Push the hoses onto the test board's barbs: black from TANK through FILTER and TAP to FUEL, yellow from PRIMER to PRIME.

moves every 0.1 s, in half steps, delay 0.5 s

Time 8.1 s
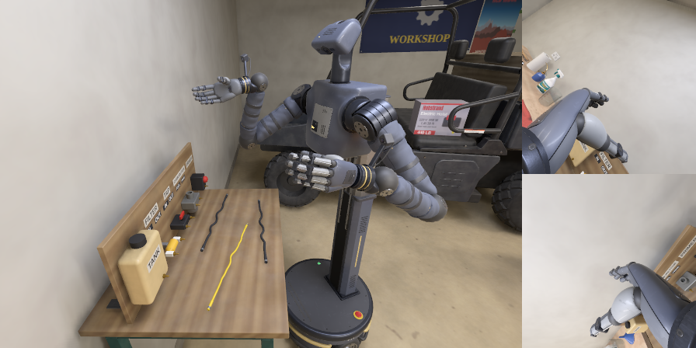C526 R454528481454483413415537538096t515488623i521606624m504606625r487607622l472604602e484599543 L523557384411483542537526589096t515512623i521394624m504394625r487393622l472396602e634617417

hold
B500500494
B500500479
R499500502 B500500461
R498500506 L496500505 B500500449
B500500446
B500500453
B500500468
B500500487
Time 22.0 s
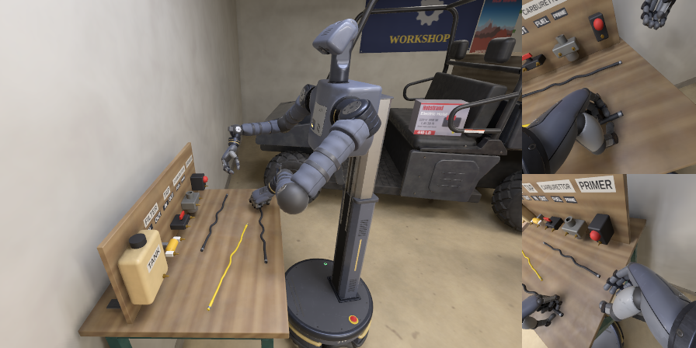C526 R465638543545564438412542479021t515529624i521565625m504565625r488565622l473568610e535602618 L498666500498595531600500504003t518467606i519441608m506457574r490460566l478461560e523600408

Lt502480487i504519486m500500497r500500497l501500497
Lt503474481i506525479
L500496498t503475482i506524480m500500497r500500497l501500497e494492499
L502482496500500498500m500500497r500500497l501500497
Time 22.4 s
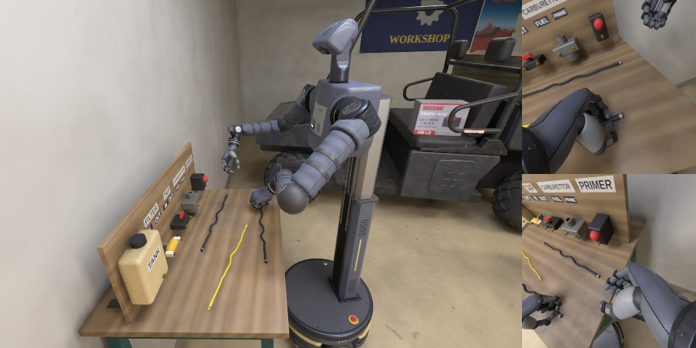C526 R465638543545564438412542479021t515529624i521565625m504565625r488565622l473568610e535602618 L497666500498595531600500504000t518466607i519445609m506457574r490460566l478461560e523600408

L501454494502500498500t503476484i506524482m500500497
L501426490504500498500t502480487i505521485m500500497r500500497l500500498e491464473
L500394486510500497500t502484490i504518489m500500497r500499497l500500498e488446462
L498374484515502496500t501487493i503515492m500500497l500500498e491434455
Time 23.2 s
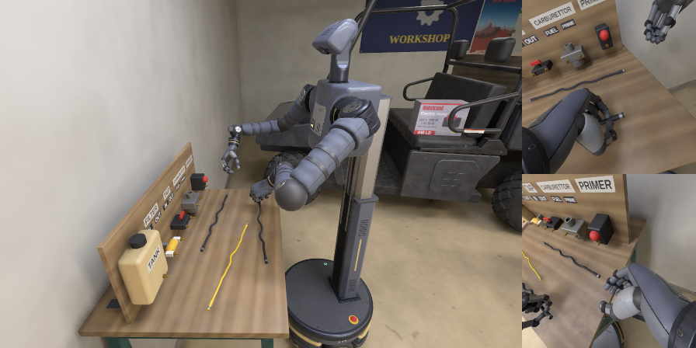C526 R465638544545564438412542479021t515529624i521565625m504565625r488565622l473568610e535602618 L498654499499594534600499505000t518464606i519445608m507456568r490460560l479461554e521596405

L487364470527502493500t503474482i506524480r500499499e541422438
L490368465527500493500t503472479i506526477r499498499l500499500e551422441
L494376449527498491500m500499500l500499500e573428438
L498388431524494487500
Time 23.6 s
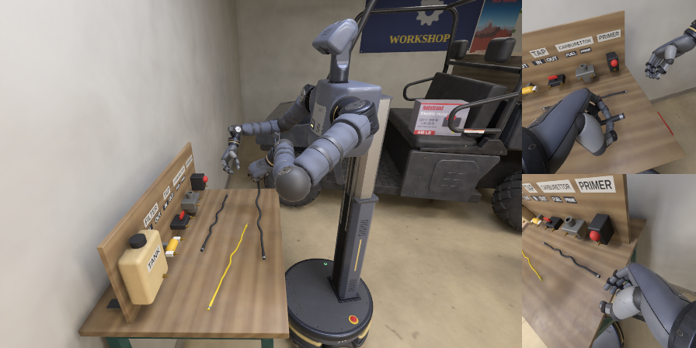C526 R465638544545564438412542479021t515529624i521565625m504565625r488565622l473568610e535602618 L497624495503588547600495504000t518464607i519446609m507456564r490459557l478460552e521580394

L500410407520486482500t504473479
L501430387517480478500
L496452373513472473500
L489468364512466469500
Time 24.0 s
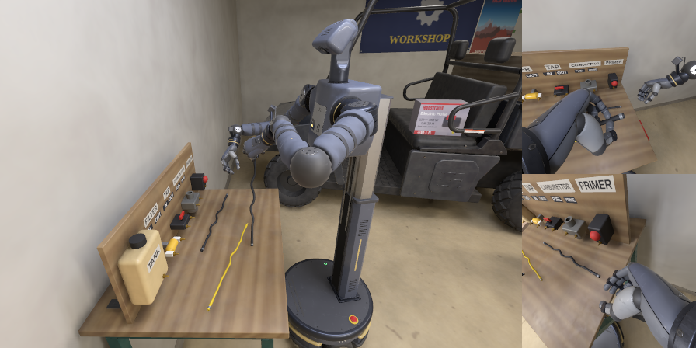C526 R465639543546564438412542479021t515529624i521565625m504565625r488565622l473568610e535602618 L494594489507577564599489502000t518464607i519446609m507455563r490457556l478459551e529563381

L481482361514464467500
L475490360518462468500
L471496360520462468500
L467500359523462470500t503476482i506524481m500500499l500500499
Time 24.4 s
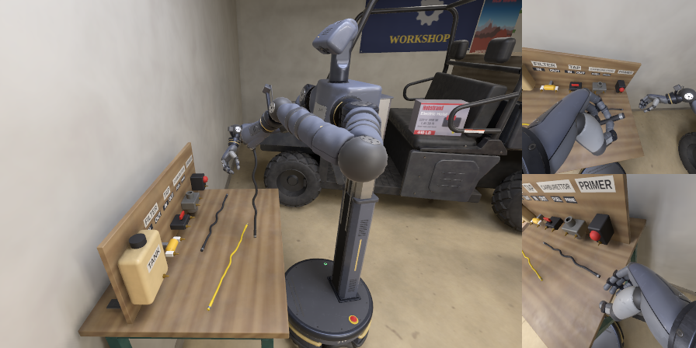C526 R465638543545564438412542479021t515529624i521565625m504565625r488565622l473568610e535602618 L494575467508566575596475512000t518464607i519446609m507455563r489457556l478458551e553553368

L467508361527460473500t502479486i504521485r500499499l500499499
L467516363529460477500t501484490i503517489m500500498
L469528368526460481500m500500499
L470540374524460483500t501485491i503515490l501500500
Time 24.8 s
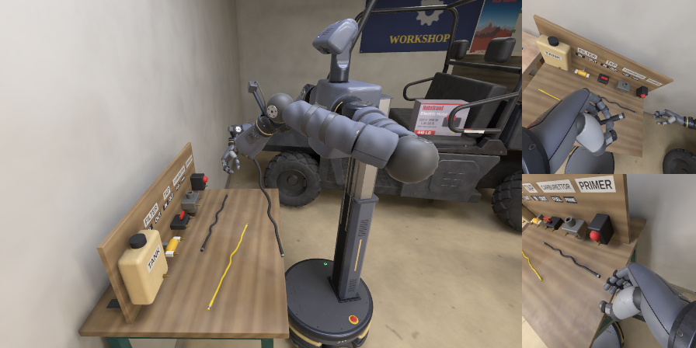C526 R465638543545564438412542479021t515529624i521565625m504565625r488565622l473568610e535602618 L489571437500555583581451533000t518464607i519446609m507455563r489457556l478458551e575552363

L474560392516460482500t501482489i503518488m500500501r500501500
L478582413504462480500t501484490i503516489
L476602441490468479500t502481488i504519487
L474618467479474475500t503478485i505521484l500501501
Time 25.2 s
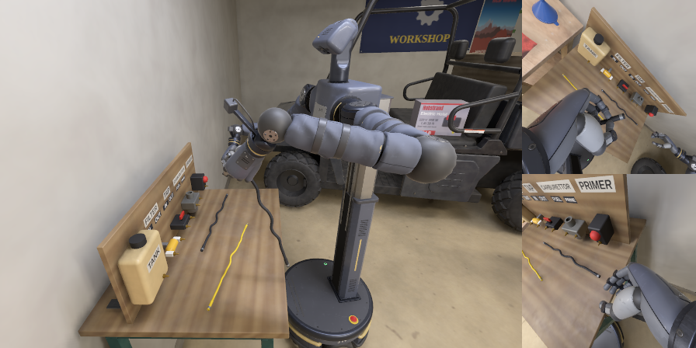C526 R465638543545564438412542479021t515529624i521565625m504565625r488565622l473568610e535602618 L481572407483538591559430541000t518464607i519446609m507455561r490456555l477457550e583552363

Re498500500 L465626488471480473500t503476483i505523482e442514499
L454628501467486472500t503474480i506525479
L441622503465490474500t504472478i507526477
L435622505467494474500
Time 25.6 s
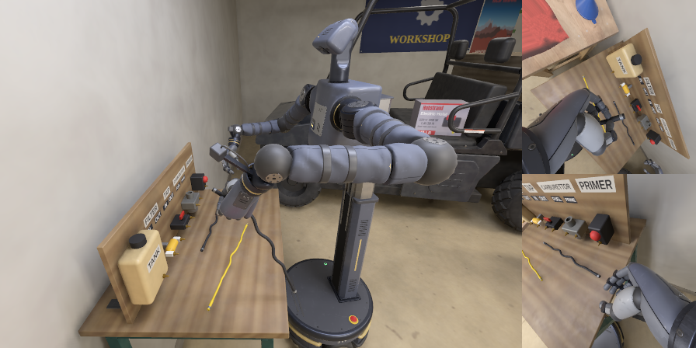C526 R465638543545564438412542479021t515529624i521565625m504565625r488565622l473568610e535602618 L475587385462534586535419548000t518464607i519446609m507455562r490457555l478457550e584553363

L427618506466496476500
L423610507468496478500e374534548
L427590508474498481500
L435568507479498486500
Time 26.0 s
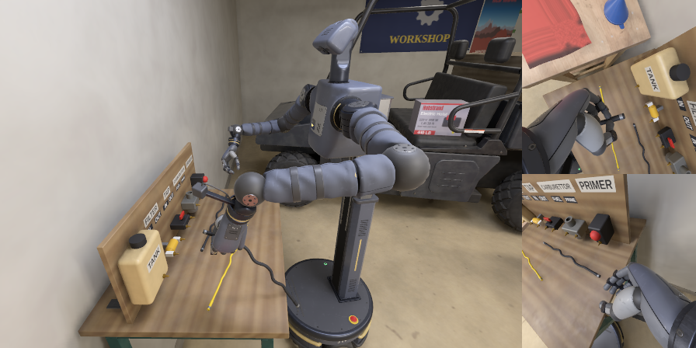C526 R465638543545564439412542479021t515529624i521565625m504565625r488565622l473568610e535602618 L467615381461558571513427567000t518464607i519446609m507455562r490457555l478458551e572556364

L453544505485500490500
L468520502
L482506502496500500500
L492500503t503475482i506524481l501500500
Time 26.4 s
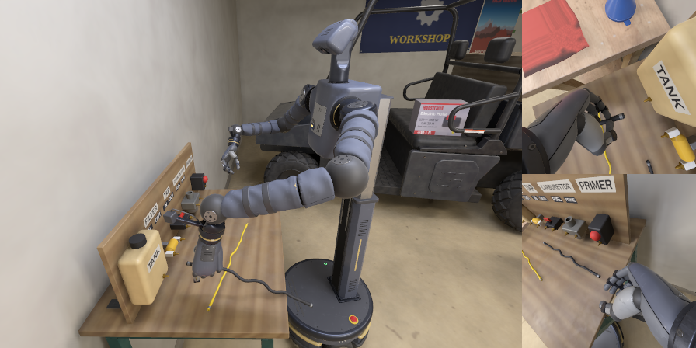C526 R465639543545564439412542479021t515529624i521565625m504565625r488565622l473568610e535602618 L452641381471578555499442582000t518464607i519446609m507455562r490457555l478458551e547564371

L496498502t502479486i505521485m500499499r500499499l500499499
Lt502483489i504517488
Lt501485491i503515490m500500499
Lm500501500l501500500
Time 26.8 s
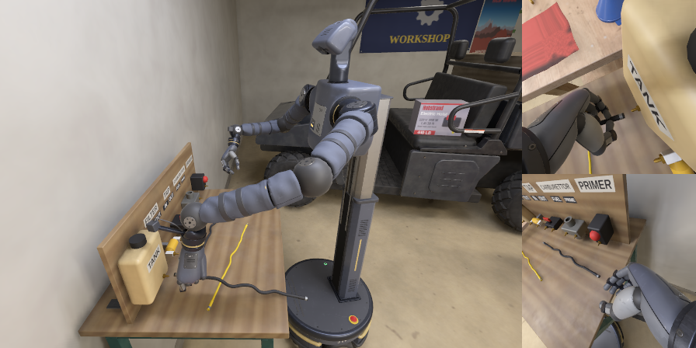C526 R465639544545564438412542479021t515529624i521565625m504565625r488565622l473568610e535602618 L443649381476584548496450586000t518464607i519446609m507455562r490457555l478458551e531570381

L500500500m500501501r500500501
L498500500500496496500
L494500499501492490500
L492500499499492488500l500501501
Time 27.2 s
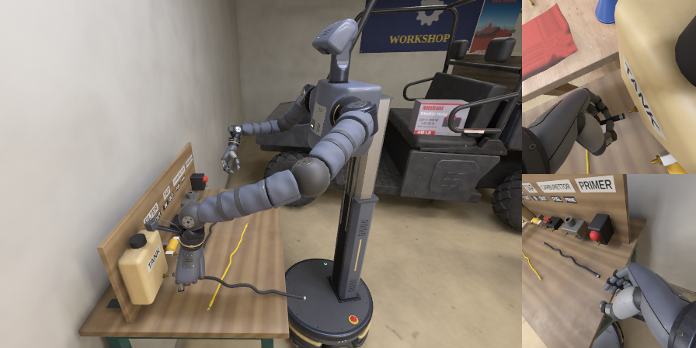C526 R465639543545564438412542479021t515529624i521565625m504565625r488565622l473568610e535602618 L442649382476585547496450587000t518464607i519446609m507454561r490456555l477457550e529570382

L492500501499492490500
L494500501
L494500501500498498500
L494500499
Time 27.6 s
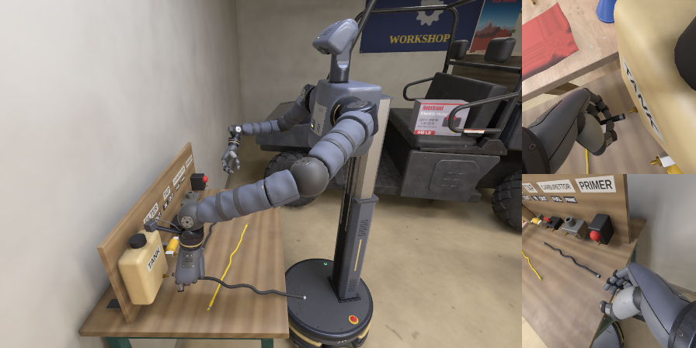C526 R465638543545564438412542479021t515529624i521565625m504565625r488565622l473568610e535602618 L442649381476585547493450586000t518464607i519446609m507455562r490456555l478458550e529570383

L492500501
L492500501
L490500503
L488498503t501483490i503517489
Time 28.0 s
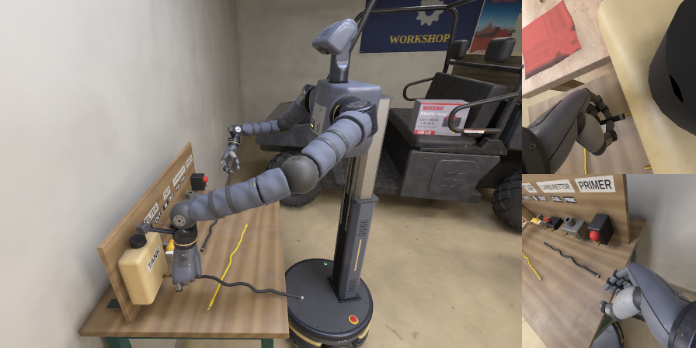C526 R465639544545564438412542479021t515529624i521565625m504565625r488565622l473568610e535602618 L440650381479586546486451586000t518464607i519446609m507455562r490456556l478458551e524570387

L483498506t502480487i504519486
L477498507t502478485i504521484
L475500507t503476483i505523482
L473498509t503474480i506525479
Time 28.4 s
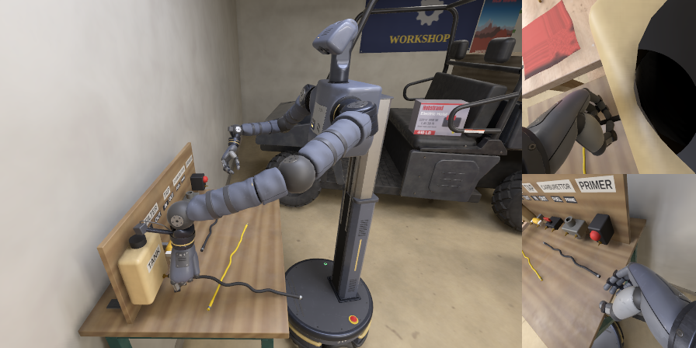C526 R465638543545564438412542479021t515529624i521565625m504565625r488565622l473568610e535602618 L439650381480586546486451586000t518464607i519446609m507455562r490456556l478458551e522571389

R496502502 L468498513t504472478i507527476
L471498511
L475498511
Li507528477
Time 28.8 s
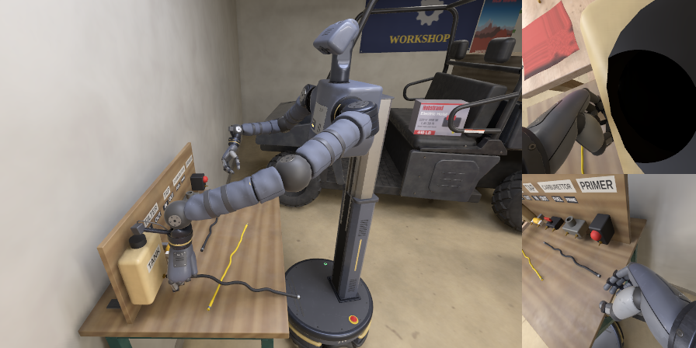C526 R465638543545565439412542479021t515529624i521565625m504565625r488565622l473568610e535602618 L437650381480587546485451586000t518464607i519446609m507455562r490456556l478458551e520572391

R494504501
L479500510
L485500506
R492504499 L494500503
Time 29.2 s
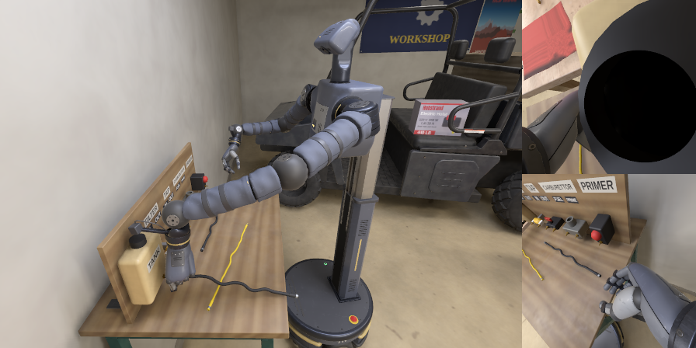C526 R466638543545565439412542479021t515529624i521565625m504565625r488565622l473568610e535602618 L436650382480587546485451586000t518463607i518444609m507455562r490456556l478458551e517572394

L500500500
L502500500
L502500500
R498500498 L502500500t504474479i507527478m500500501
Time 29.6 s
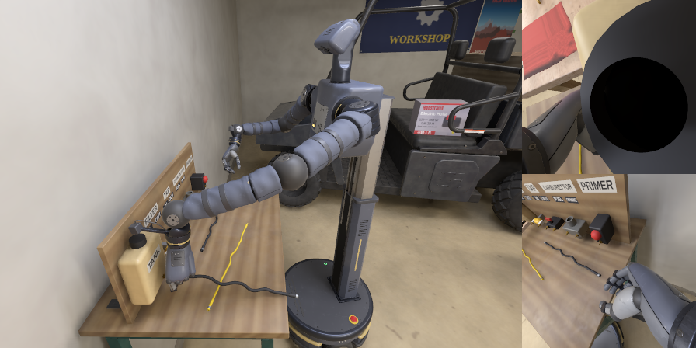C526 R466638544545565439412542479021t515529624i521565625m504565625r488565622l473568610e535602618 L436649382479587545485451586000t518462607i518444609m507455562r490456556l478458551e517572394

L502500498t503480487i505520485m500501503r500502502l501500501
Lt501495496i502504495m500502507r500501503l501501503
Lt500507499i499492498m499500508r500503508l501502507
Lt500509501i499490499m499500509r500501505l500502505
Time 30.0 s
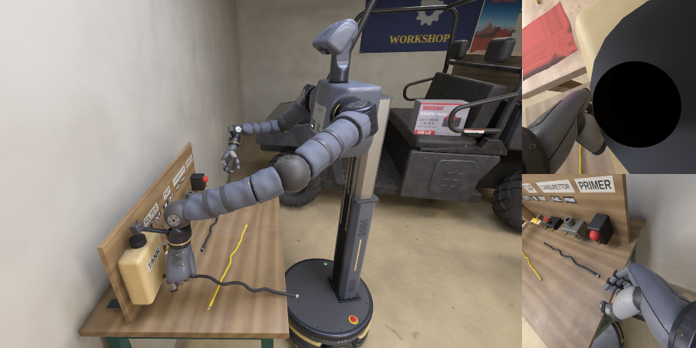C526 R465638544545564438412542479021t515529624i521565625m504565625r488565622l473568610e535602618 L436649382479586546486451586000t518462607i518444609m507455562r490456556l478458551e520572391

L500500498t499510501i498490499
L500498500t499505500i499495500r500500502l500500502
R502500502 L498498504i500499500l501500502
Lt500499499r500500502
